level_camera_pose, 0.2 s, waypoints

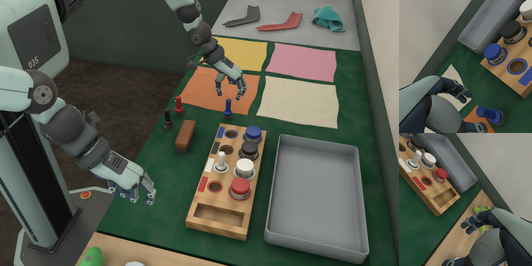R -140 541 429, -1 100 0, 97 1 -24, 55, tips 12 5 104, 20 73 105, 5 74 105, -8 34 55. L 86 590 852, 0 100 0, -96 0 27, 44, tips 13 -11 105, 20 -67 106, 6 -68 106, -8 -34 56. Base. Camera 681, 0 66 75, 100 1 0
R465635357499600500597501476055t500500500i500500500m500500500r500500500 L522648463500600500404500527044t500500500i500500500m500500500r500500500 B500500500

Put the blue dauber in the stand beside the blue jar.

R465635357499600500597501476056r500500499 L522652463500600500404500527044t500501500i500501500 B501500500
